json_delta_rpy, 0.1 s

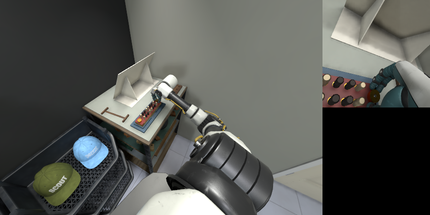R 495 -481 66, -1 0 -100, 99 -12 -1, 24, tips 14 27 124, 24 65 126, 7 67 125, -9 41 58, -22 41 52. Base. Head -46 45. Camera 63 -72 603, 48 -50 -72, -72 -70 1

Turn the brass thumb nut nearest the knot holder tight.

{"arm": {"position": {"x": 0.2, "y": -0.4, "z": -0.2}, "rotation": {"roll": 0.0, "pitch": 0.2, "yaw": 9.1}, "grip": 0.27, "index": {"index_x": 0.0, "index_y": 1.5, "index_z": 0.0}, "ring": {"ring_x": 0.1, "ring_y": 0.1, "ring_z": 1.6}, "little": {"little_x": 0.3, "little_y": -0.7, "little_z": 2.5}}}
